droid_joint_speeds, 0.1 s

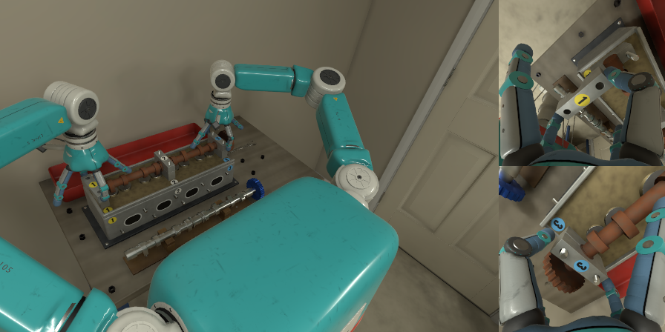R joints 105 61 -84 94 109 -89 54, 492 -224 149, 0 0 -100, 100 0 0, 89, tips 0 -52 123, 95 0 109, 0 51 123, -96 0 108. L joints 117 59 -88 100 -62 88 68, 445 170 199, 1 0 -100, 100 7 1, 74, tips 0 45 123, 79 0 121, 0 -43 123, -84 0 118. Torso joints 335. Base. Camera -132 300 732, 52 -57 -64, -66 -74 12

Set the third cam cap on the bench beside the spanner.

[0.01, 0.01, 0.01, 0.02, 0.00, -0.01, 0.01, 0.29, 0.000, 0.000, 0.000, 0.000, 0.000, 0.000, 0.000, 0.000, 0.000, 0.000, 0.000, 0.000, -0.12, 0.38, -0.21, 0.99, -0.24, -0.50, 0.74, 0.53, 0.000, 0.000, 0.000, 0.000, 0.000, 0.000, 0.000, 0.000, 0.000, 0.000, 0.000, 0.000, -0.012, 0.000, 0.000, 0.00]
